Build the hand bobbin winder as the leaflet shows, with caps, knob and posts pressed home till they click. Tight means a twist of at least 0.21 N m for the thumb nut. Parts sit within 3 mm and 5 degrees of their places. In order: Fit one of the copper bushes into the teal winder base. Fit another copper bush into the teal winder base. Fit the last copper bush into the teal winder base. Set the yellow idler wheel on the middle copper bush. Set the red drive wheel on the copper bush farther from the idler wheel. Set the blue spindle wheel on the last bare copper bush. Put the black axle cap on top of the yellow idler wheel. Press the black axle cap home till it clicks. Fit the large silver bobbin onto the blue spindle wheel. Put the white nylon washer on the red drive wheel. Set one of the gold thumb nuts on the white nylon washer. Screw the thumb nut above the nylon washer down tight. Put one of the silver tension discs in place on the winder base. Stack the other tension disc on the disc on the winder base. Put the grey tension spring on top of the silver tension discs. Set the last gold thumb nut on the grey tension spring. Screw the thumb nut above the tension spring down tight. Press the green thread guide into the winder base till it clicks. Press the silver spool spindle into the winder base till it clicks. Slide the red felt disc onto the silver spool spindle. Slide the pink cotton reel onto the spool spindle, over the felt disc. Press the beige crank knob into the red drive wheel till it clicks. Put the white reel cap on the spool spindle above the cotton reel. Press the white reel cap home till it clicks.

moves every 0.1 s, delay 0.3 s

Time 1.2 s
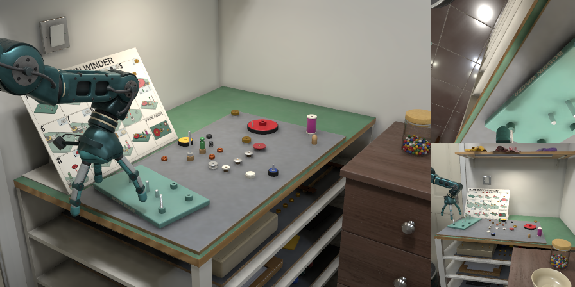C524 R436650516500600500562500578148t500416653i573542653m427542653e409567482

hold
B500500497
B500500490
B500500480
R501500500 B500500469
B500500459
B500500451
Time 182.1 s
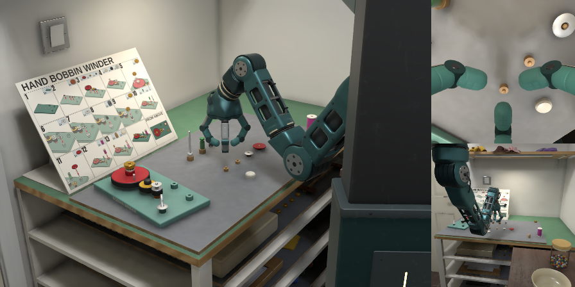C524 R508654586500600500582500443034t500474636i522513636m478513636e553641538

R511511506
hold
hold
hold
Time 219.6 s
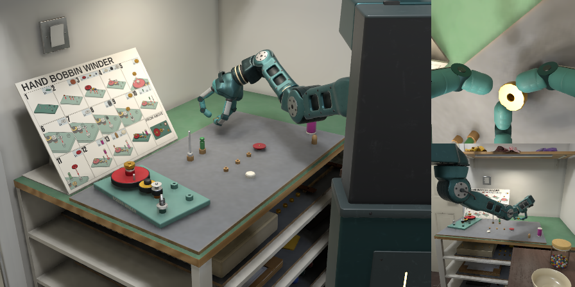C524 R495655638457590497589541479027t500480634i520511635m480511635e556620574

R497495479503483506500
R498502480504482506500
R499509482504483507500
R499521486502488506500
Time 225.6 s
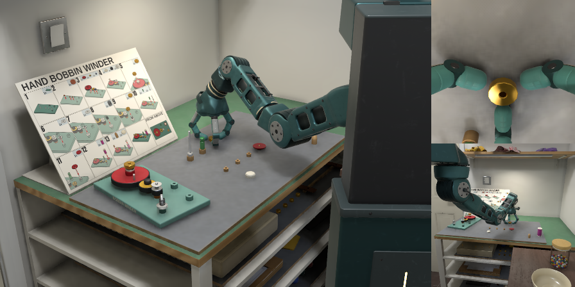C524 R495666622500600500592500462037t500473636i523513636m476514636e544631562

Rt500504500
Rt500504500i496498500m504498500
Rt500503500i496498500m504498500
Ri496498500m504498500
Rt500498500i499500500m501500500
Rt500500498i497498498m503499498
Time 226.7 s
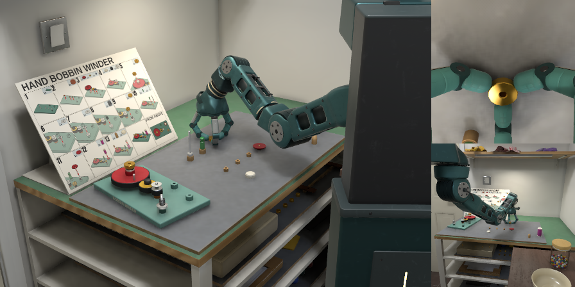C524 R495666622500600500592500462024t500479635i517510636m482510636e544631562

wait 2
R500498500
R500491500e499490501
R500482500e500481501
R500476500500500500500e499476501
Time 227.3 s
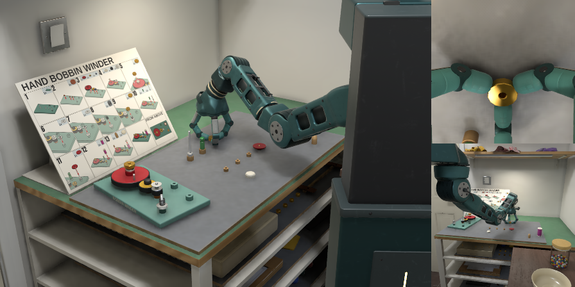C524 R495666622500600500592500462023t500480635i517510635m483510635e544631562

R501475499e499477501
R500475500e499477501
R500480500e500479500
R500489500e500485499
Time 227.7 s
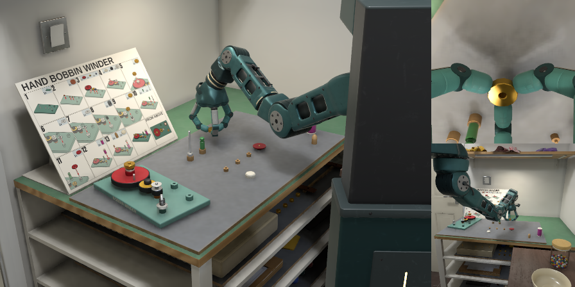C524 R495656622500600500592500462023t500480635i517510635m483510635e544622562

hold
hold
hold
hold
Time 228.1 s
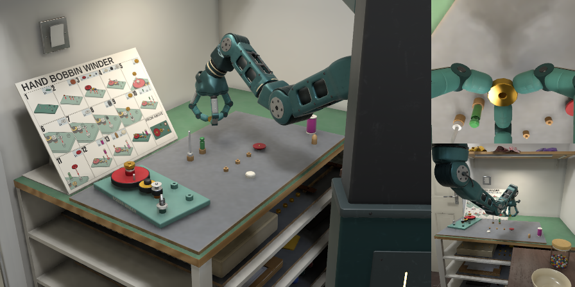C524 R495651622500600500592500462023t500480635i517510635m483510635e544616562

hold
R498486498
R495473494500498500500
R485471483500495500500
R476477471500492500500
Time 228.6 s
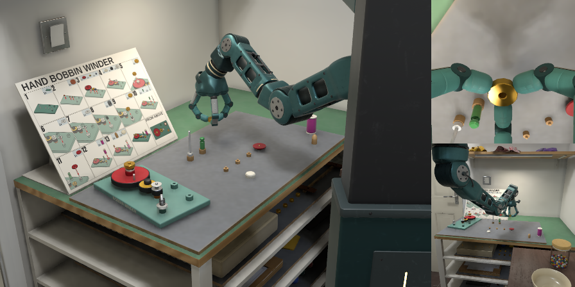C524 R495650622500600500592500462023t500480635i517510635m483510635e543615562

R472487463499490500500
R471497460499490500500
R472502458499489500500
R474502457500489500500
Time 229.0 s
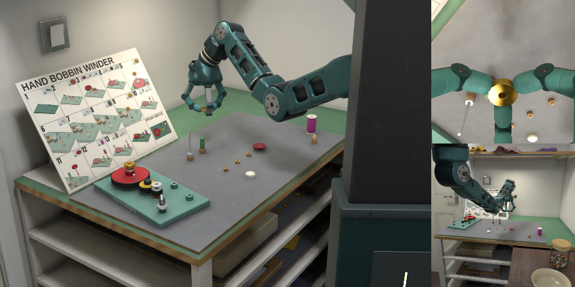C524 R488639613500600500595501470023t500480635i517510635m483510635e538614559

R476502455500489500500
R478502454499488500500
R481502453499488500500
R482502453499489500500
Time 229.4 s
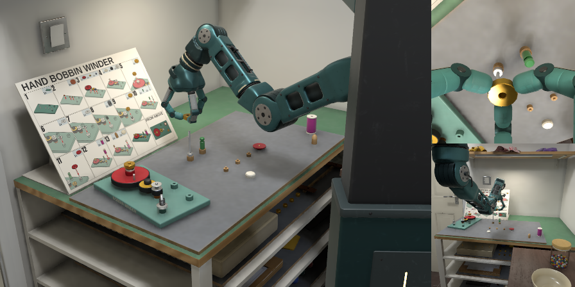C524 R477640597500600500599500484023t500480635i517510635m483510635e533617553

R485502452499489500500
R487501451500488500500
R490502450500488500500
R492502450499488500500
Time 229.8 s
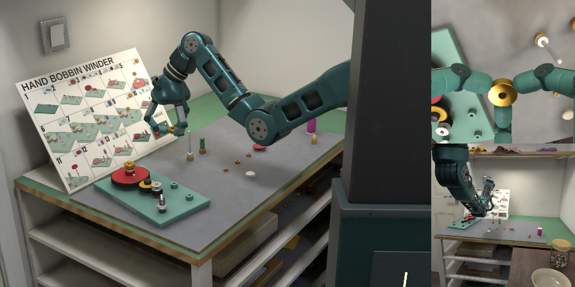C524 R468641574500600499600500503023t500480635i517510635m483510635e527622540

R495502450499488500500
R497502450500488500500
R500503449500487500500
R502502450500487500500
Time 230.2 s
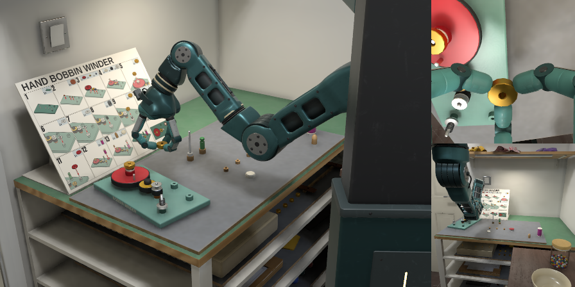C524 R464642552500600499598500521023t500480635i517510635m483510635e525627530

R505502450500487500500
R507503452500488500500
R508508463499490499500
R506513475499493499500
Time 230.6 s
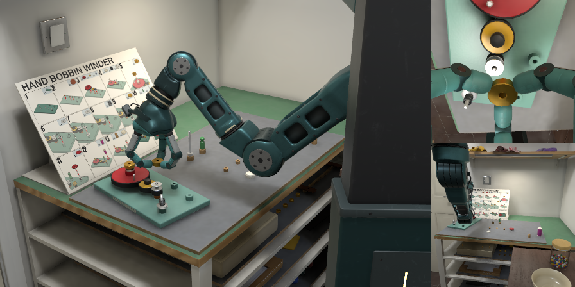C524 R464643530500600500592500540023t500480635i517510635m483510635e526631519

R503510488
R501504497
hold
hold
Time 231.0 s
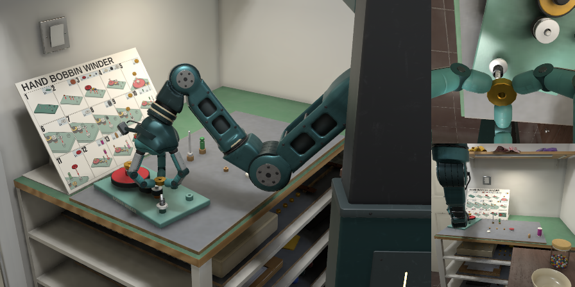C524 R467646516500600500586500551023t500479635i516509635m483510635e528634514

R500501501
R500503501
R500505501
R500505501
R501506500
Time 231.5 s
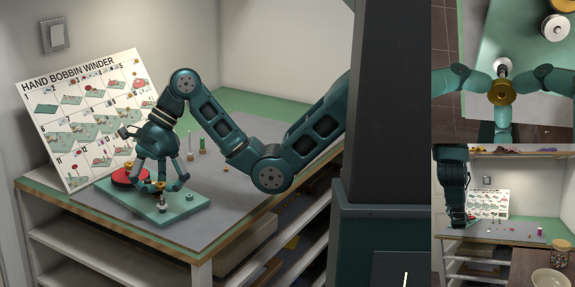C524 R467648515501600500586500551023t500479635i516509635m483510635e529635513

R501505500
R500504500
R500503500
R500504500
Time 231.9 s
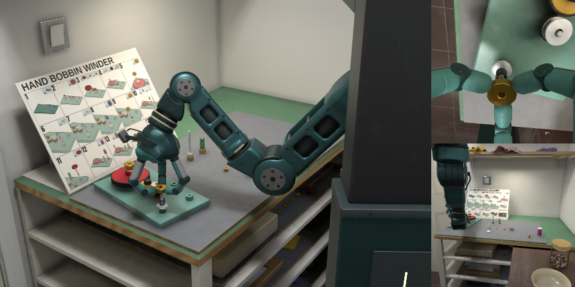C524 R467650515501600500586500551023t500479635i516509635m483510635e530636513

R500504500
R500504500
hold
hold
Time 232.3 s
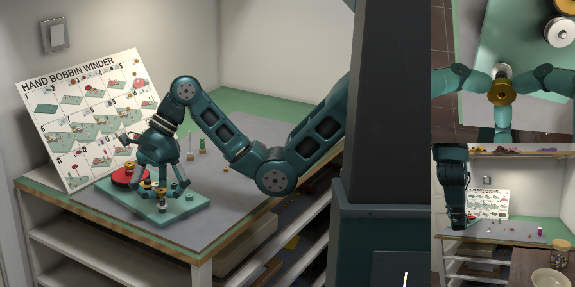C524 R467652515501600500586500551023t500479635i516509635m483510635e531637513

R500501500500511500500
R501501500500523500500
R501500500500528500500t500504498i496498499m505496497
R500500500500526500500
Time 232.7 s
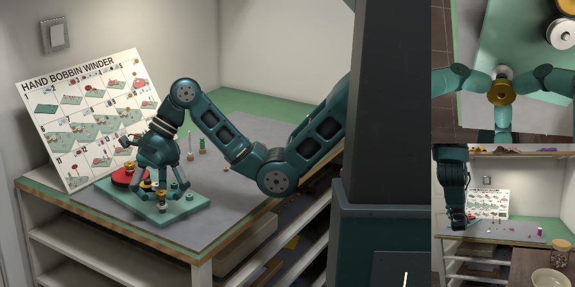C524 R467652515501600500587500550023t500479635i516509635m483510635e532637512

R500501500500516500500
hold
R500501501501501500500
hold
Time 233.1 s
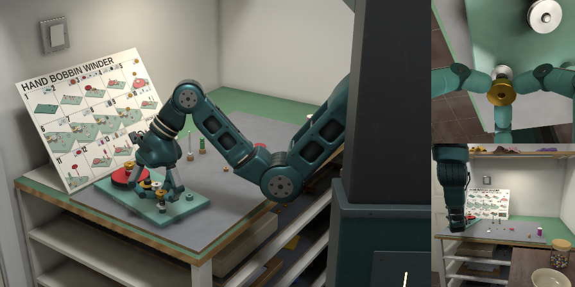C524 R467652515500600499599500514023t500479635i516509635m483510635e533639509

R500500500500500500500m505496497
Rt500503499i497498499m504497498
Rt500501499i499499499m501499499
Rt500499500i501500500m499500500
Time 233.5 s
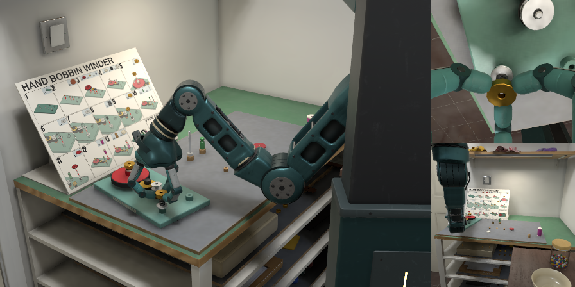C524 R467652515500600500599500512023t500479635i516509636m483510635e533639509

Rt500499500
Rt500498500i502501500m498501500
Rt500497500i502501500m498501500
Rt500494500i507504500m495503500
Ri507504500m494503500
Rt500496501i506503501m495503501
R501500500
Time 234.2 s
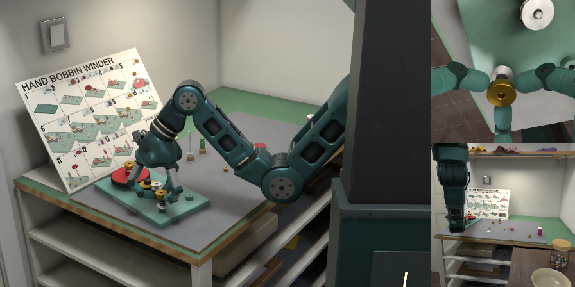C524 R467653515500600500599500512031t500475635i519511636m480512635e533639509

hold
hold
hold
hold
